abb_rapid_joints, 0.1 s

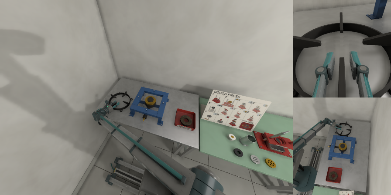R joints -72 72 173 181 -76 -79 -75, 510 691 31, 94 -20 -28, -20 -98 0, 28. Torso joints 631. Base. Camera 28 195 837, 62 21 -76, 33 -95 0
MoveAbsJ [-71.5,72.4,172.7,180.9,-76.4,-79.0,-74.8], vmax, fine, tool0;
g_MoveTo 28.2;
Set_torso [630.7];
Set_base [0.0,0.0,0.0];

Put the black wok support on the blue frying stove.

MoveAbsJ [-71.5,71.9,173.6,181.9,-76.4,-78.8,-74.4], vmax, fine, tool0;
